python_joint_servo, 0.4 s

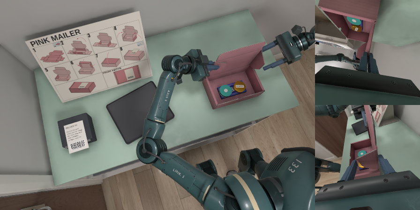R joints 73 46 -69 87 -52 64 -62, 511 -92 153, -3 86 -51, 100 3 -2, 62. L joints 63 41 -52 83 -64 72 -58, 531 101 156, 1 -86 -50, 100 1 0, 5. Torso joints 372. Base. Camera 188 422 958, 29 -7 -95, -25 -97 0
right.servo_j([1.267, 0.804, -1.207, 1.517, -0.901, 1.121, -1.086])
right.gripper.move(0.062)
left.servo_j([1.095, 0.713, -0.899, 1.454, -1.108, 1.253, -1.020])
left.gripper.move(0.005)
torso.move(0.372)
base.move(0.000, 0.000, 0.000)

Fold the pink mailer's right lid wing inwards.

right.servo_j([1.411, 0.861, -1.238, 1.495, -0.909, 1.262, -1.028])
right.gripper.move(0.013)
left.servo_j([0.988, 0.844, -0.878, 1.712, -1.193, 1.035, -1.135])
left.gripper.move(0.000)
torso.move(0.373)
